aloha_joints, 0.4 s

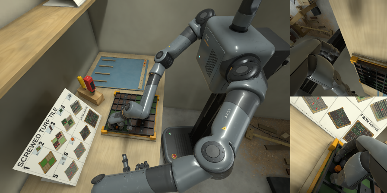R joints 54 -1 -80 53 14 -67 95, 602 127 912, 4 -1 -100, 98 -17 4, 27, tips 16 26 123, 26 70 124, 6 67 125, -13 41 64. L joints 53 66 -70 55 136 -106 114, 487 367 1037, -3 -97 -24, 76 -18 63, 94, tips 17 8 123, 29 -101 125, 6 -103 125, -13 -40 67. Torso joints 826. Base. Camera 448 561 1726, -3 -63 -77, -100 5 0
[0.918, 1.156, -1.217, 0.962, 2.376, -1.843, 1.992, 0.98, 0.017, 0.008, 0.123, 0.029, -0.101, 0.125, 0.006, -0.103, 0.125, -0.013, -0.040, 0.067, 0.941, -0.026, -1.391, 0.924, 0.242, -1.173, 1.650, 0.28, 0.016, 0.026, 0.123, 0.026, 0.070, 0.124, 0.006, 0.067, 0.125, -0.013, 0.041, 0.064, 0.826, 0.000, 0.000, 0.000]

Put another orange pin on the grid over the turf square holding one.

[0.918, 1.157, -1.217, 0.965, 2.376, -1.842, 1.993, 0.98, 0.017, 0.008, 0.123, 0.029, -0.101, 0.125, 0.006, -0.103, 0.125, -0.013, -0.041, 0.067, 0.941, 0.023, -1.358, 1.029, 0.238, -1.236, 1.632, 0.26, 0.017, 0.026, 0.123, 0.025, 0.068, 0.124, 0.006, 0.068, 0.124, -0.013, 0.040, 0.066, 0.826, 0.000, 0.000, 0.000]
